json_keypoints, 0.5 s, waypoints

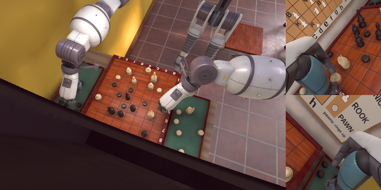R 858 -409 107, 6 -26 -96, 96 27 -1, 20, tips 21 30 153, 23 87 155, 9 55 93. L 666 12 121, 1 0 -100, -96 28 -1, 12, tips 21 -35 154, 23 -79 155, 9 -54 86. Base. Camera 890 30 754, -31 -21 -93, -53 85 -1
{"right": {"points": [850.6, -378.5, 222.5, 838.8, -414.7, 106.9, 877.7, -403.7, 106.6], "thumb": [20.9, 29.8, 153.1], "index": [22.5, 86.6, 155.2], "middle": [8.8, 54.7, 92.6]}, "left": {"points": [664.7, 12.1, 241.2, 650.9, 16.7, 121.0, 681.4, 7.8, 121.4], "thumb": [21.1, -34.6, 153.6], "index": [23.2, -79.3, 155.1], "middle": [8.7, -54.2, 86.2]}, "base": [0.0, 0.0, 0.000]}

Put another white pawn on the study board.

{"right": {"points": [908.2, -435.5, 218.1, 902.3, -486.1, 107.6, 941.0, -474.0, 107.4], "thumb": [21.0, 29.3, 153.1], "index": [22.4, 86.5, 155.2], "middle": [8.8, 54.8, 92.8]}, "left": {"points": [638.1, -90.8, 212.5, 629.6, -86.5, 92.4, 646.8, -96.7, 92.5], "thumb": [21.8, -40.0, 152.7], "index": [23.7, -74.9, 154.1], "middle": [8.6, -54.1, 86.0]}, "base": [-0.1, -0.1, 0.000]}
